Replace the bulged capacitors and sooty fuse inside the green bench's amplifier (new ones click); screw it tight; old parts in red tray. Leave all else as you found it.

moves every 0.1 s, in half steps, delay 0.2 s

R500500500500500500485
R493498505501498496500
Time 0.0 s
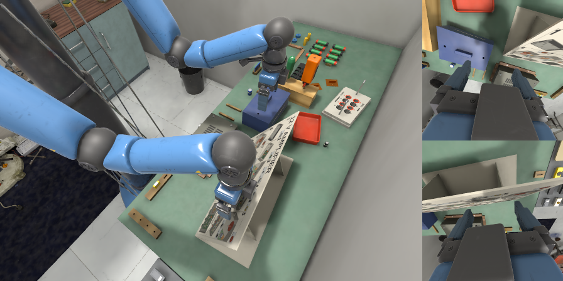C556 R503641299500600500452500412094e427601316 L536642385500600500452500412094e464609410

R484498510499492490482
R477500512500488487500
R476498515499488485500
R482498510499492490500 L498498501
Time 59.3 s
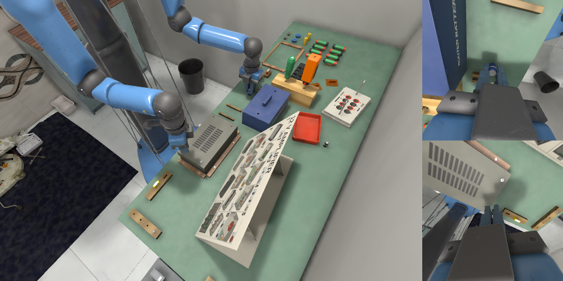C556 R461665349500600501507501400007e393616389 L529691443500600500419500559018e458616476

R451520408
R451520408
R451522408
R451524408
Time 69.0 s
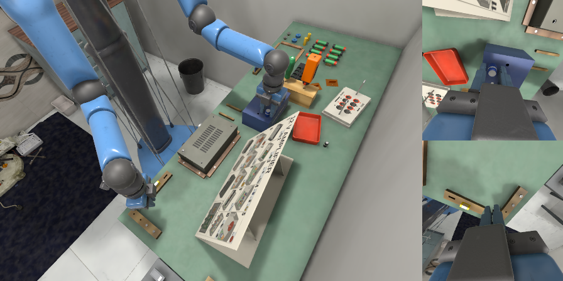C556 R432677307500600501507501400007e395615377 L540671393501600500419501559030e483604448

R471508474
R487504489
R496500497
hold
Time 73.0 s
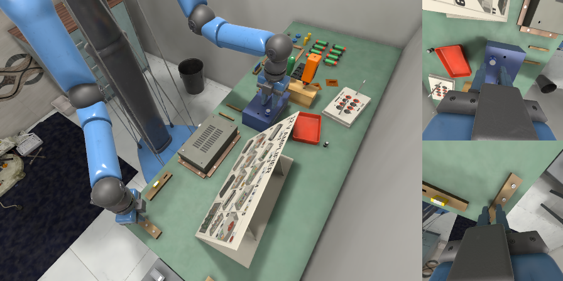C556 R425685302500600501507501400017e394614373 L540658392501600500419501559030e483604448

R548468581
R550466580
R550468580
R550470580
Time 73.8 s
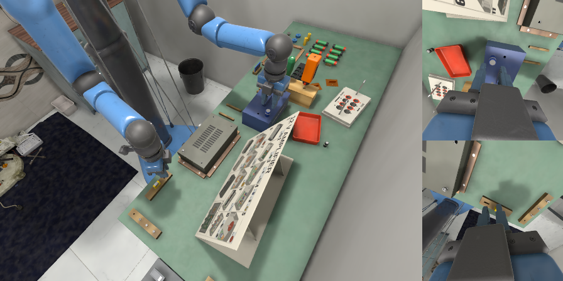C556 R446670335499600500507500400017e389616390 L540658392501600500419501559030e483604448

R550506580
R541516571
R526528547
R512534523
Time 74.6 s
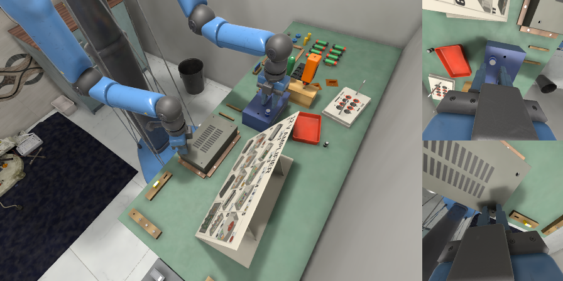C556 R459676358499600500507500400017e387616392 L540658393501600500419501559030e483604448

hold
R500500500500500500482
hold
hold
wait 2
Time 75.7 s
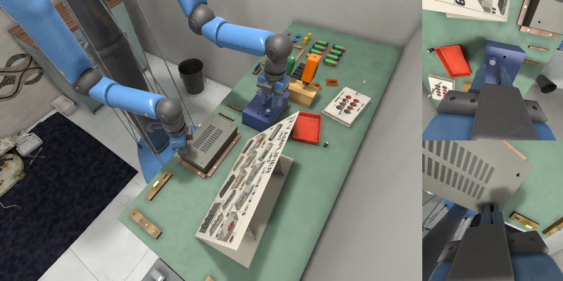C556 R459677358499600501507501400007e387616392 L540658393501600500419501559030e483604448

hold
hold
R500488500 L486498503500500500512
R499474498 L465498507500500500540
R491464491500498500500 L435502509500500500540
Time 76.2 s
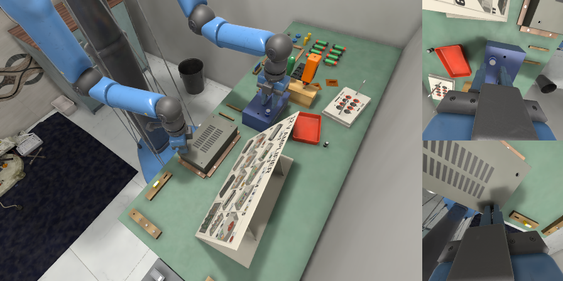C556 R459676358499600501507501400007e387616392 L540658393501600500419501559030e483604448

R479462477500494500500 L412506512500500500540
R459474451500488500500 L399516514500500500540
R442490431500484500500 L397524515500500500529
R435502421498482501500 L400532515
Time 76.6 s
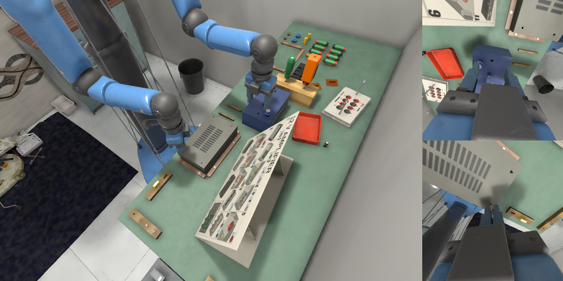C556 R457669355500600501509501400007e387616393 L527659394501600500419501559065e474609454

R433510418498480501500 L411536514
R433518418498480501500 L436530511
R436522418498482501500 L462520506
R438524419498482501500 L483510502
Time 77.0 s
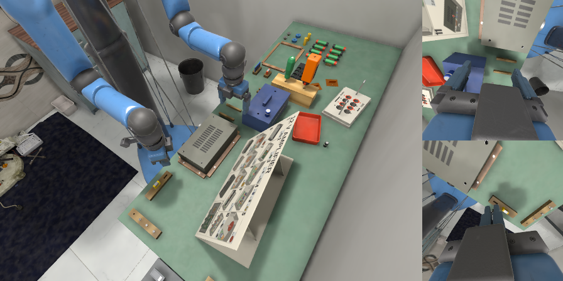C556 R444669339500600501522501402007e386616393 L506665398501600500419501559094e461614464

R437528420499480503500
R436528418498480501500 L498500501
R437528420498482501500
R442524426498484501500
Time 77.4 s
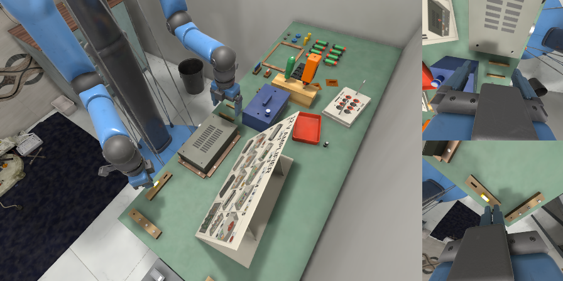C556 R430674322500600501536501407007e388616390 L501668398501600500419501559094e458615466

R451522440498486501500
R469524462
R486522482
R497514495500498500500
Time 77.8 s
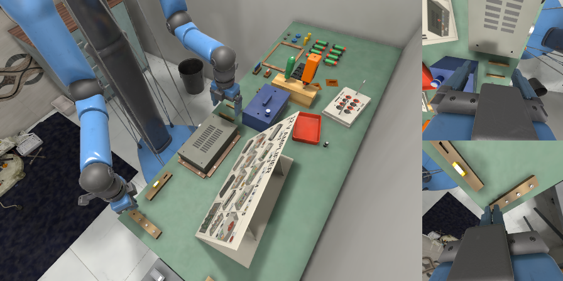C556 R417680306500600501547501412007e391615381 L500668398501600500419501559094e458615467

hold
hold
hold
hold
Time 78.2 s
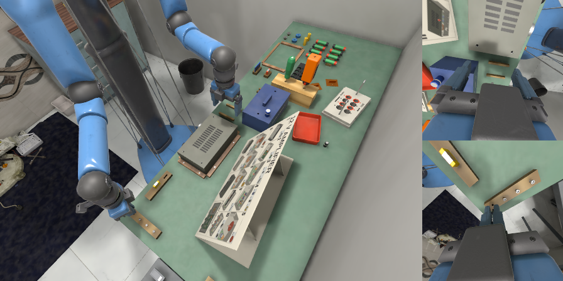C556 R415683304500600501549501413007e391615379 L501668398501600500419501559094e458615466

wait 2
R500510500
R498522501
R498522501
R500518500
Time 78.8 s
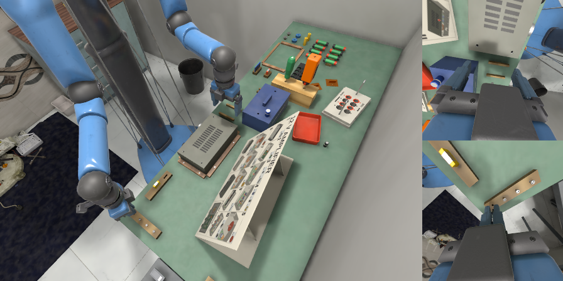C556 R415684304500600501548501413007e391615379 L501668398501600500419501559094e458615466

R500516500
R500512500
R500510500
L501500497
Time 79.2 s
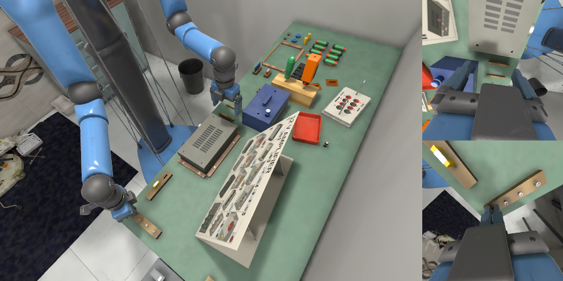C556 R415688304500600501548501413007e391615378 L500668398501600500419501559094e458615466

hold
hold
R502506499
R502504499
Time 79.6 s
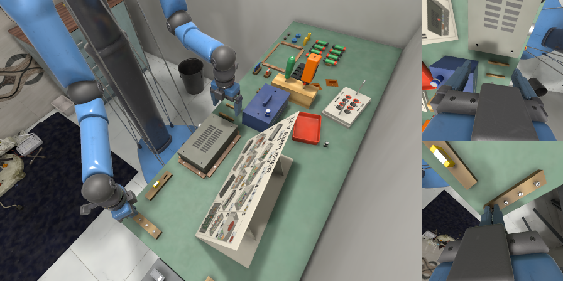C556 R415688304499600500548501413007e391615378 L501668399501600500419501559094e458615466

R504502498
R504502500
R504502503
R499502507
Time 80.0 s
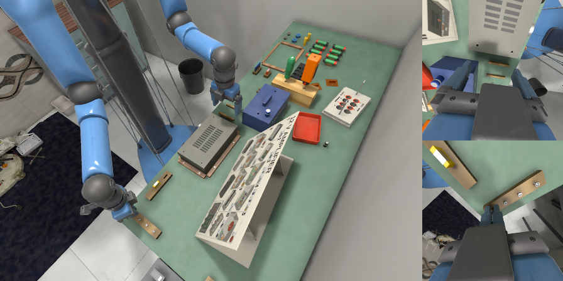C556 R416688304499600501548501412007e391615378 L501668398501600500419501559094e458615466

R496502506
R492502502
R494500496
R495500494
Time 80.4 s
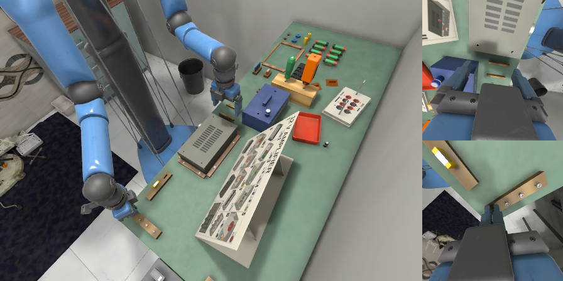C556 R416688305500600501549501413007e391615379 L501668398501600500419501559094e458615466

R499500494
R504500494
R504500495
R504498500
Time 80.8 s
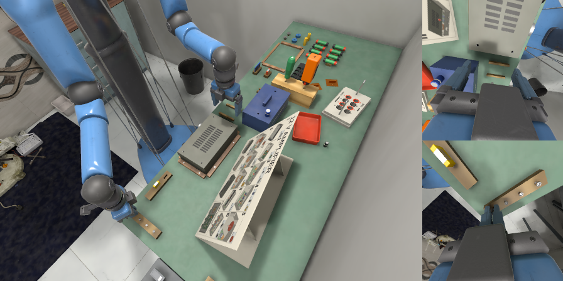C556 R415688304500600501548501413007e391615378 L501668399501600500419501559094e459615466

R501498502
R498500501
R498504501
R498506501
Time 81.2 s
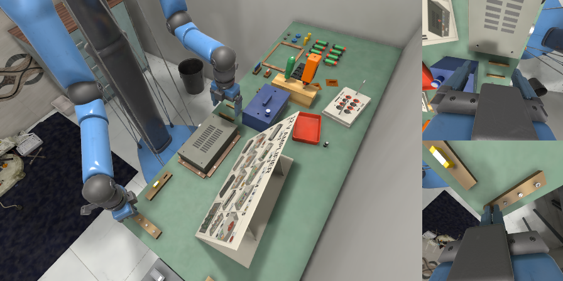C556 R416688304500600501548501413007e391615378 L501668398501600500419501559094e458615466

R498504501
hold
hold
hold
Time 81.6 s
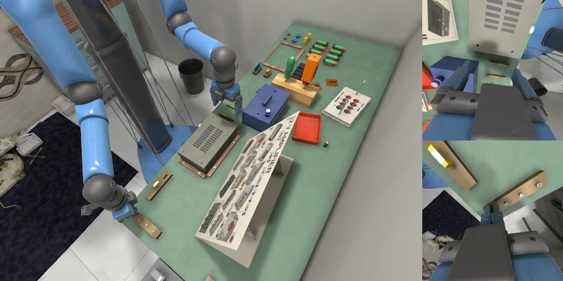C556 R415689304500600501548501413007e391615378 L501668398501600500419501559094e458615466

R500502500
R500504500498500501510
hold
R499500498500500500500
hold
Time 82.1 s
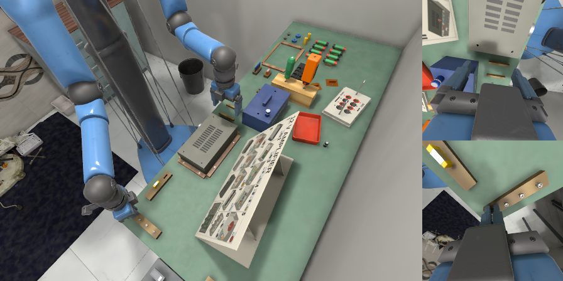C556 R415690304499600500548500413007e391615378 L501668398501600500419501559094e458615466

hold
hold
hold
hold
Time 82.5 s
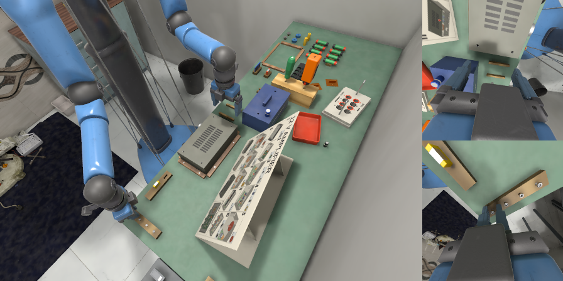C556 R415690304499600500548501413017e391615378 L501668398501600500419501559094e458615466

hold
hold
hold
R501488502
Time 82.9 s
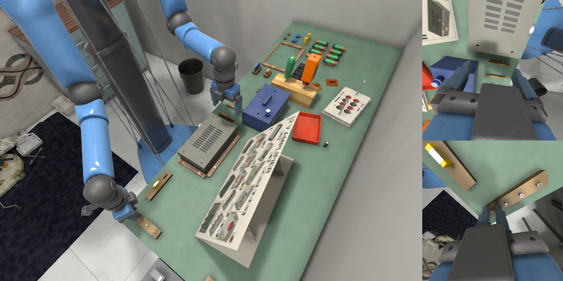C556 R415690304499600500548501413017e391615378 L501668398501600500419501559094e458615466

R502474504500500500515
R517466516500496500500
R534464532500490500540
R554466549500484500536
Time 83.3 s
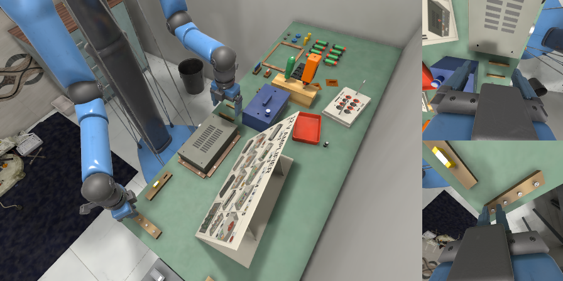C556 R416686304499600500549500413017e391615379 L501668398501600500419501559094e458615466

R567470560500482500540
R571472565502480499534
R574474565502480499528
R574474565502480499500
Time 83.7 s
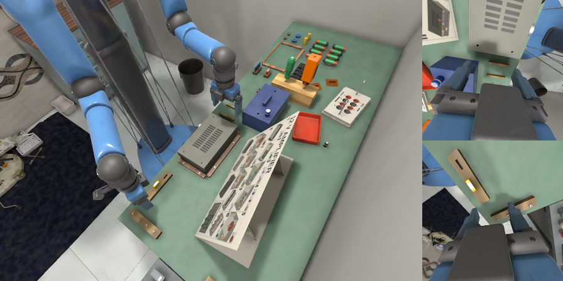C556 R428679316499600500559500419073e390616385 L501668398501600500419501559094e458615466

R573476564502480499500
R573476564500480500500
R574476565500480500500
R572476562502482499500
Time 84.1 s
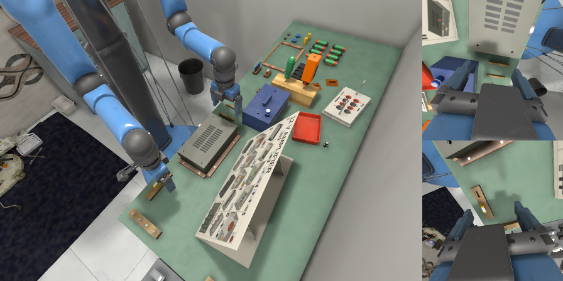C556 R444673330499600500571501429094e390616388 L501668398501600500419501559094e458615466

R565478557502484499500
R548484541501488497500
R530492523501492497500
R514496511
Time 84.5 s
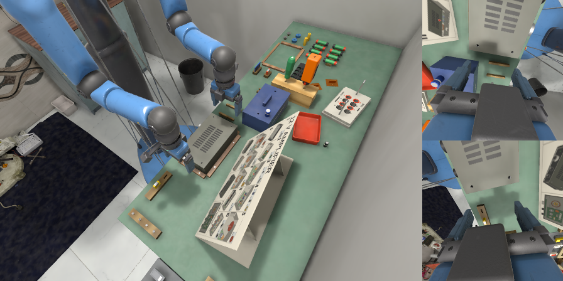C556 R459669343499600500579501439094e393616388 L501668398501600500419501559094e458615466

R505498504
hold
hold
hold
hold
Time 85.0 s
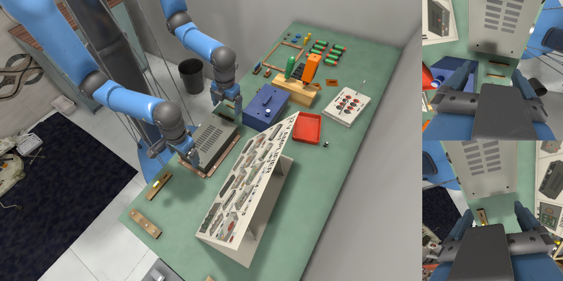C556 R462668345500600500581500441094e395616388 L501668398501600500419501559094e458615466

hold
R500514500 L498514501
R500532500500498500500 L497532499499500503500
R498546501 L497546499
R497554499 L499554498
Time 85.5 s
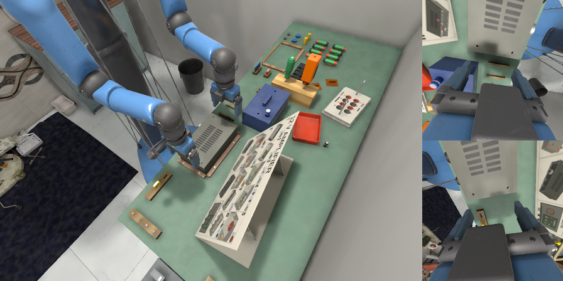C556 R462670345500600500581500441094e395616388 L500670398500600500419500559094e458615466

R499550498 L499550498
R501540502 L499538498
R506522508 L495522494
R509508513 L491508487
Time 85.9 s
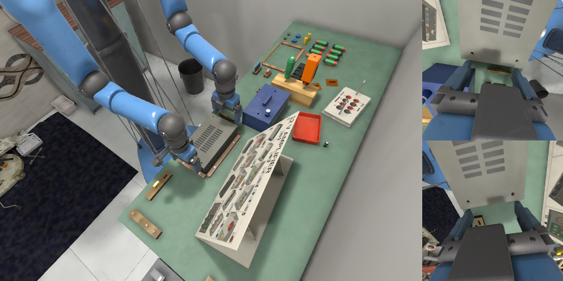C556 R462681345500600500581501441094e395616388 L500681398499600500419500559094e459615466

R510500515 L490500485
R512500519 L486498482
hold
R514500518
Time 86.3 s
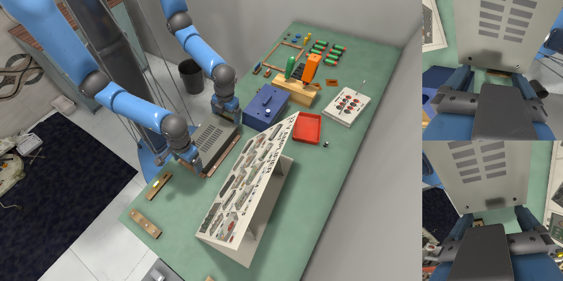C556 R462683346499600499581500441094e395616388 L500683397500600501419500559094e459615465

hold
hold
R514492518 L487490480
R515482520 L487482480
R515470520 L487468480
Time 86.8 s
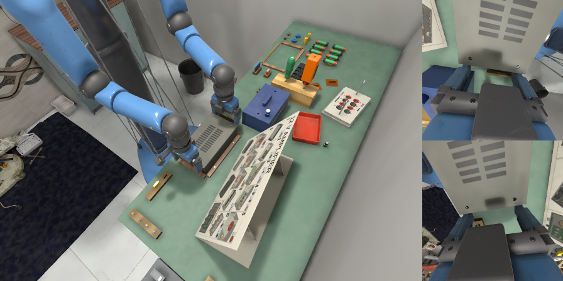C556 R462683346498600498581500441094e395616388 L499683397501600502419500559094e459615465

R515462520 L487458480
R515452520 L487448480
R515446521 L489442483495500503500
R525452536504498495500 L497448499
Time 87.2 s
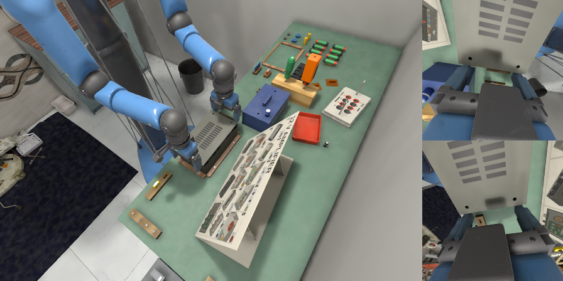C556 R462677346498600498581501441094e395616388 L499677398501600502419499559094e459615465

R537462555504496495500 L507460519495498503500
R549476574 L516474539494496505500
R556486591504496495500 L524484555494496505500
R557490599504496495500 L526490563
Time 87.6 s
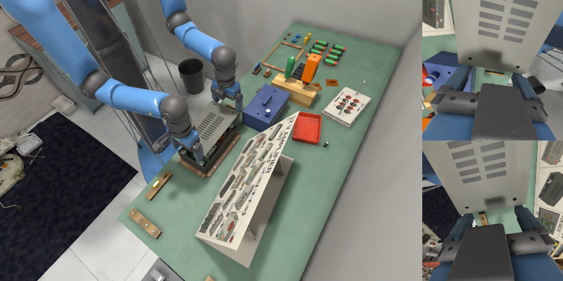C556 R465668351498600498582500442094e395616388 L502668403501600502418500558094e458615468

R557494601 L527494565495498503500
R554496600 L528496562
R554498600 L528498562
R555498602 L529500561496500502500
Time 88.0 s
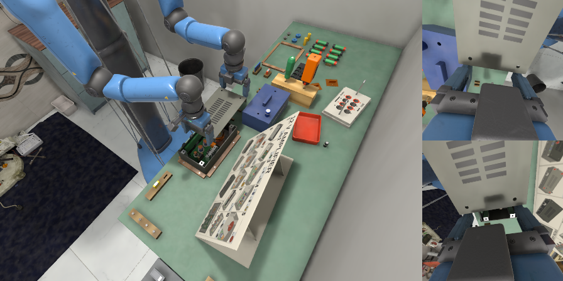C556 R474667368497600497583501444094e398616390 L510667421500600502417500556094e454616476

R553500603506500495500 L529504561
R553502603 L530508563495502503500
R555506602 L530512563
R557510601 L529516561
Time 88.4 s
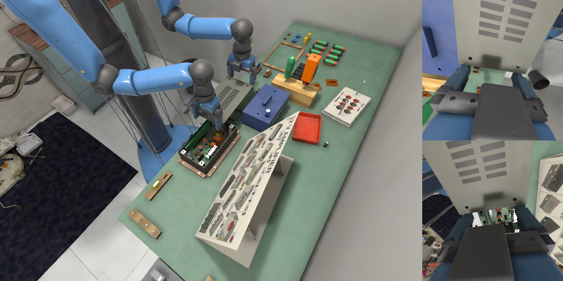C556 R483669386497600497582501443094e404615392 L519668438501600502418500557094e451616479

R559512598 L529518561497498504500
R562516594 L528524560
R565520591506494495500 L529530557496494505500
R568526584506490495500 L527536553496492505500
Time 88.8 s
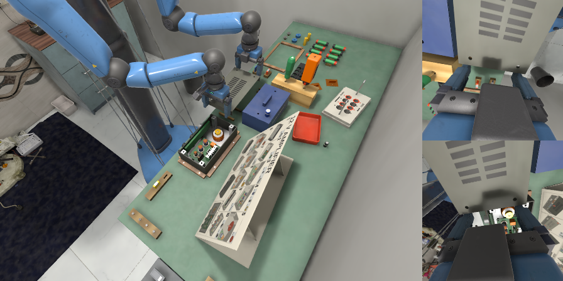C556 R491673403497600497582501442094e413613395 L528672455501600502418500558094e451616479

R567534573507490492500 L524544546496490505500
R548546554507492492500 L511556521
R528552533 L496562497
R515546521 L486556485
